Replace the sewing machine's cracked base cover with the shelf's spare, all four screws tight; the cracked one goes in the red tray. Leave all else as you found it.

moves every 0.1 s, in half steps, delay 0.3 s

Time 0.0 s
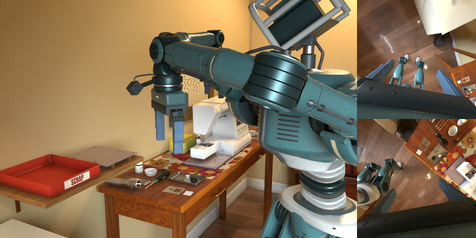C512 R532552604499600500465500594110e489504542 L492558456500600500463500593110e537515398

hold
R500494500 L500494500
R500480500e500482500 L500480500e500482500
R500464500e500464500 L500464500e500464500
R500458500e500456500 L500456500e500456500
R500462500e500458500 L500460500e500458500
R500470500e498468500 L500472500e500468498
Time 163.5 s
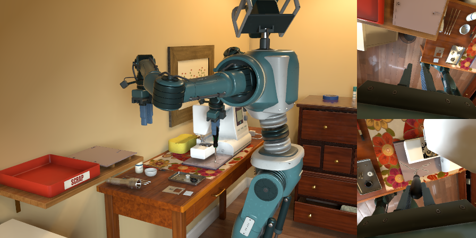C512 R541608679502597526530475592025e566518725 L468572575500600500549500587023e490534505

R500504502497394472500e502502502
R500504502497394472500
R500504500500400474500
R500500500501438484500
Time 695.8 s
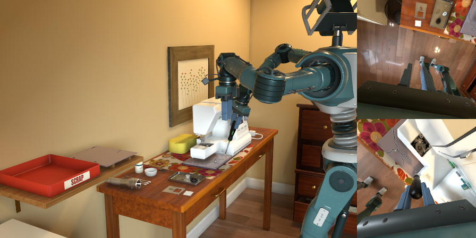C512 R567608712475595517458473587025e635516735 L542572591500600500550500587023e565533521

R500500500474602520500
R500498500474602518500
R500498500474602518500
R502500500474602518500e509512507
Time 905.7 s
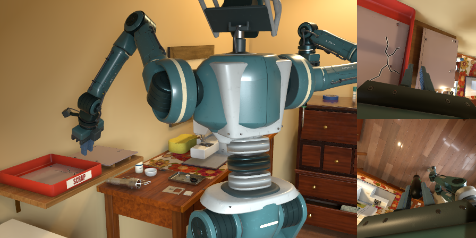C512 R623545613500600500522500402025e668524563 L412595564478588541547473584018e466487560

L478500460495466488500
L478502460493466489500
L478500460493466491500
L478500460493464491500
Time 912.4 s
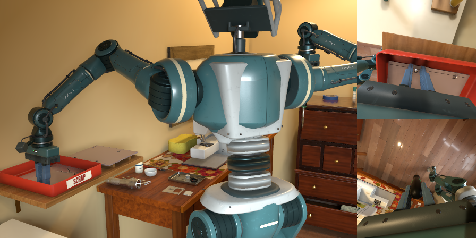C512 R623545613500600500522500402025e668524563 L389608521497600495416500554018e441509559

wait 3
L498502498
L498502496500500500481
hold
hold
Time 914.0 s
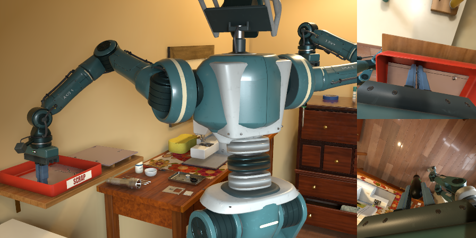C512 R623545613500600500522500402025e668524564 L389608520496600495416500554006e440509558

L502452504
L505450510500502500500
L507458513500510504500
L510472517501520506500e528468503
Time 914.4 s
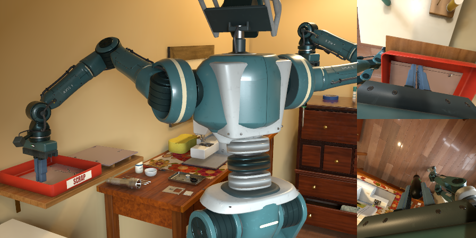C512 R623545613500600500522500402025e668524564 L389601520496600495416500554006e443506559

L510482521501528508500e526468500
L510488523501534510500
L512492525501534512500
L514496527501534512500
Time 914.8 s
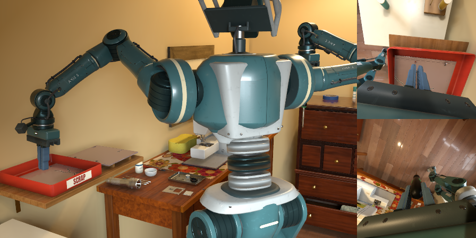C512 R623545613500600500522500402025e668524564 L391594524492600496424496565006e449499560

L512496525501534512500
L512498525503534510500
L512498527503534510500e515470489
L514496527501534512500e515470487
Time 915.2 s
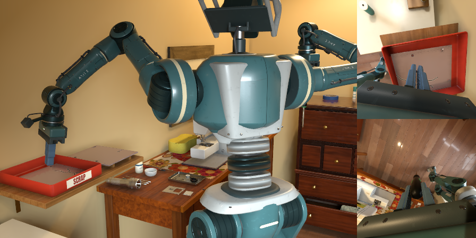C512 R623545613500600500522500402025e668524564 L393593529483599500441490580006e454495560

L514496527501534512500
L514498527501536512500
L515498529501536512500
L515498529503534510500
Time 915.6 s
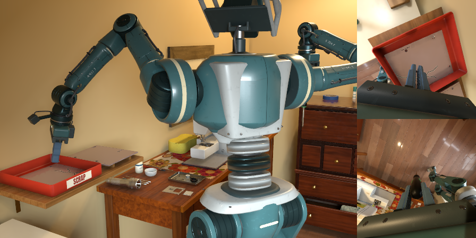C512 R623545613500600500522500402025e668524564 L396592535474596507468484593006e458487558

L515498529503534510500
L515500529501534512500
L515500531501536512500e517500507
L517500533501536512500e515504509
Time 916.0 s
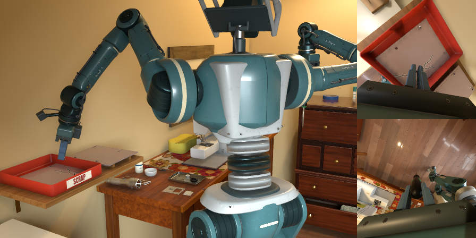C512 R623545613500600500522500402025e668524563 L399591542469594516495481598006e461485557

L517502533503534512500
L517504533501534512500
L519504532501536510500
L519502534501536510500
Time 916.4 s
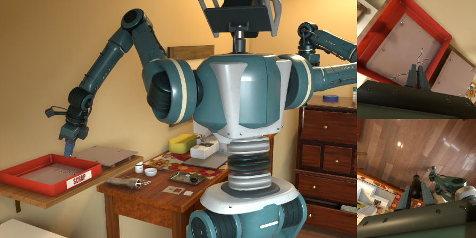C512 R623545613500600500522500402025e668524564 L403592549466590526522481596006e465486560

L519502532503534512500
L519504532503534512500
L519504534501534512500
L517504535501534512500e513514511
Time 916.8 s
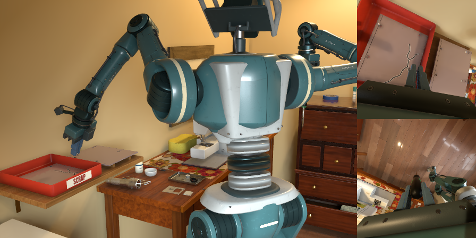C512 R623545613500600500522500402025e668524563 L407592556467587536548483586006e469490564

L519504534503534512500
L519504534503534510500
L519504532501534510500
L519504532501534512500
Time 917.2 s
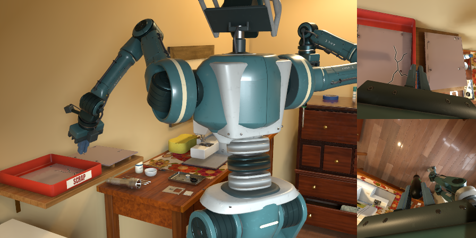C512 R623545613500600500522500402025e668524564 L411593562469584544568488573006e472493566

L519502532503534512500
L519504532503534512500e507514509
L517510531501534510500e501516508
L514516525501530510500e499520510
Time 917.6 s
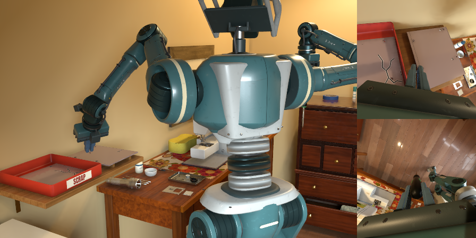C512 R623545613500600500522500402025e668524564 L415594571475581553587494550006e476498570

L509524515501518506500
L505530508
L502524502
L500512502
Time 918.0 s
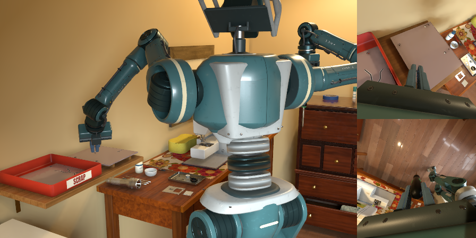C512 R623545613500600500522500402025e668524564 L418596576481579558595500531006e476500571

L500504500
L500502500
hold
hold
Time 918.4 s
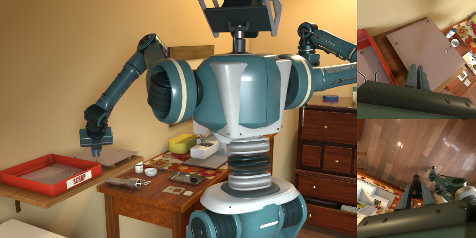C512 R623545613500600500522500402025e668524564 L419601577481579558595500530006e475505573

L509502513
L520504526
L525504532e530496503
L523504528e518486496
L512504519e499480492
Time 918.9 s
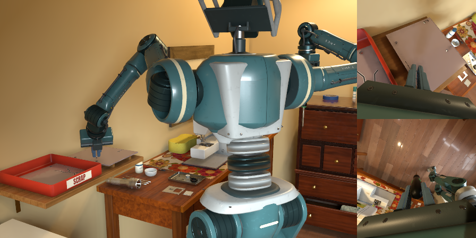C512 R623545613500600500522500402025e668524564 L419601578481579558595500531006e476505573

L503504510e489488493
L499502506e492494497
L498504504
hold
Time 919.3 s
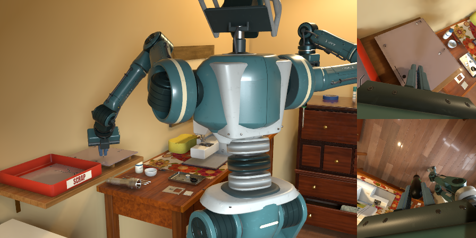C512 R623545613500600500522500402025e668524564 L424602584481579558595500531006e479502573

hold
hold
L498500502
hold
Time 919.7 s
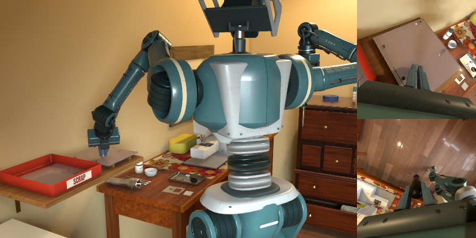C512 R623545613500600500522500402025e668524564 L423603584481579558595500531006e479502573

hold
hold
L500502502
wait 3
L498500502
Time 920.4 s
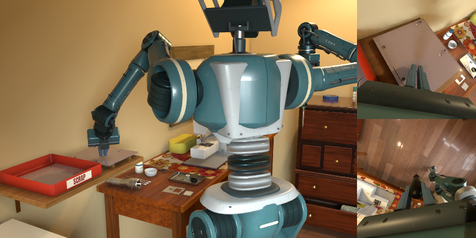C512 R623545613500600500522500402025e668524564 L423603585481579558595500531006e478502573

L498502502
hold
hold
hold
L500500502
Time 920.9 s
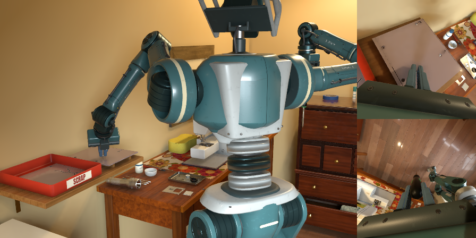C512 R623545613500600500522500402025e668524564 L423603585481579558595500531006e478503573

hold
L498500502
hold
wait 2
L500502502
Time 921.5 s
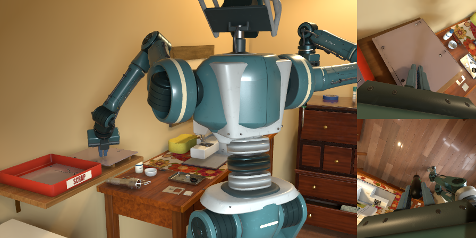C512 R623545613500600500522500402025e668524564 L423603586481579558595500531006e478503573

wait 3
L498500502
L498502502
hold
L500502500
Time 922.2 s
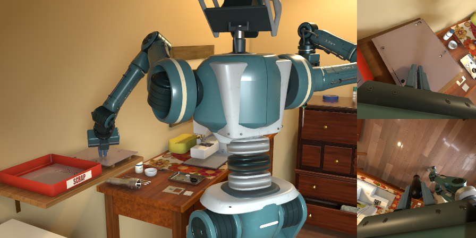C512 R623545613500600500522500402025e668524564 L423603586481579558595500531006e478503573

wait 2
L500498500
L500494496
L492494483
L485496471
L481500466
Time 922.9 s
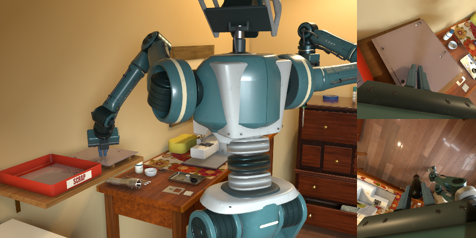C512 R623545613500600500522500402025e668524564 L423603586481579558595500531006e478503573

L481502468
L488502479e477500494
L497502492
L500502500
